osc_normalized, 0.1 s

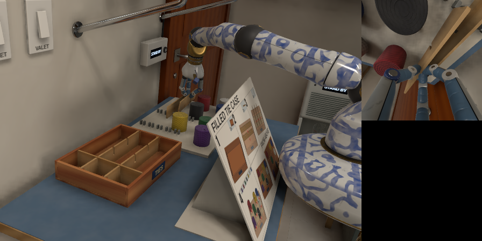R 646 -368 896, 12 -20 -97, 99 -1 13, 0, tips 0 -10 146, 6 5 144, -3 5 145. Base. Camera 213 905 1337, 31 -87 -39, -92 -37 10

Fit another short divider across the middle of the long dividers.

[-0.004, 0.007, 0.075, 0.005, -0.004, 0.007, 0.43, 0.000, 0.000, 0.000, 0.000, 0.000, 0.000, 0.000, 0.000, 0.000, 0.000, 0.000, 0.000]
